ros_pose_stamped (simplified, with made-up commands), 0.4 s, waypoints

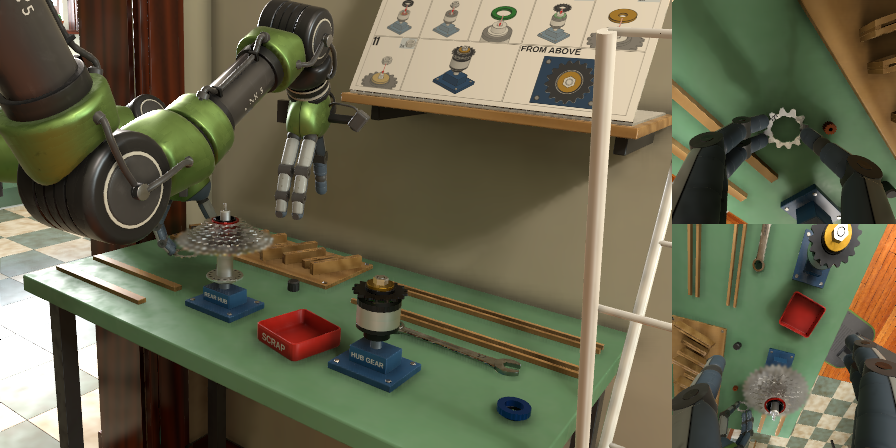R 584 13 200, 0 0 -100, -79 -61 0, 126, tips 0 -75 146, 12 74 147, -12 74 147. L 543 336 38, 0 0 -100, 88 -47 0, 34, tips 0 27 145, 12 -25 147, -12 -24 147. Base. Camera 50 -757 435, 58 76 -28, 80 -60 5
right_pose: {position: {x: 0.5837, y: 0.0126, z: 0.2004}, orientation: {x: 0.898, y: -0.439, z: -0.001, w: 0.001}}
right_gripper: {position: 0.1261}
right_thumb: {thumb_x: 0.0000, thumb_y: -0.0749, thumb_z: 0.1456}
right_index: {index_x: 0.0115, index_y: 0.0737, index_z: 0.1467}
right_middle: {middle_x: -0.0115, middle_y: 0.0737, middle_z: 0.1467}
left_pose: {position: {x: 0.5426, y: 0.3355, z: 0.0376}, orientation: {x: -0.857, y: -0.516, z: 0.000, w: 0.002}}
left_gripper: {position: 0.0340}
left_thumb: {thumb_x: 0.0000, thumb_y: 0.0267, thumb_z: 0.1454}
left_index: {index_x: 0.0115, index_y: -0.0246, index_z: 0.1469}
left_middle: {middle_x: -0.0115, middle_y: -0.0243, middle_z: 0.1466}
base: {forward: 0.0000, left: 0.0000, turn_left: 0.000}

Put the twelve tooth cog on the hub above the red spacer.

right_pose: {position: {x: 0.5837, y: 0.0123, z: 0.2004}, orientation: {x: 0.898, y: -0.439, z: -0.001, w: 0.001}}
right_index: {index_x: 0.0115, index_y: 0.0736, index_z: 0.1468}
right_middle: {middle_x: -0.0115, middle_y: 0.0736, middle_z: 0.1468}
left_pose: {position: {x: 0.5570, y: 0.2284, z: 0.1559}, orientation: {x: -0.860, y: -0.510, z: -0.022, w: 0.000}}
left_gripper: {position: 0.0192}
left_thumb: {thumb_x: 0.0000, thumb_y: 0.0187, thumb_z: 0.1435}
left_index: {index_x: 0.0115, index_y: -0.0176, index_z: 0.1450}
left_middle: {middle_x: -0.0115, middle_y: -0.0184, middle_z: 0.1448}
base: {forward: 0.0001, left: 0.0001, turn_left: 0.000}
